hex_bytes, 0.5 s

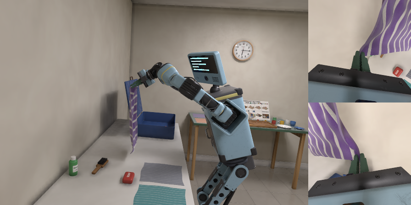R -114 128 1662, -83 56 9, -55 -83 5, 6. L -134 127 1433, -82 57 8, 57 82 -4, 3. Base. Camera 662, 1 16 99, 100 -6 0

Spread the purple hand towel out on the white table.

5DD93FA3E7CB7FA7F8EEEA136BBA3582A8017FCF3E800800800
